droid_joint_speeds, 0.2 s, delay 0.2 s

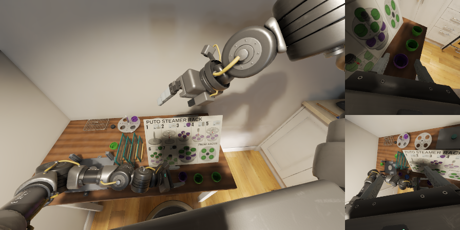R joints 123 34 -76 144 -68 6 22, 394 -78 1301, 39 50 -77, 27 -87 -42, 110. L joints 46 24 -104 117 -9 -32 -131, 296 -81 887, 9 -81 -58, -99 -11 1, 68. Torso joints 840. Base. Camera 129 -14 1536, 67 -12 -73, -18 -98 0

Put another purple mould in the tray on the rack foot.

[0.00, 0.01, 0.00, 0.00, 0.00, 0.00, -0.01, 0.00, 0.00, -0.11, 0.01, -0.13, -0.04, 0.05, 0.02, 0.38, 0.000, 0.000, 0.000, 0.00]
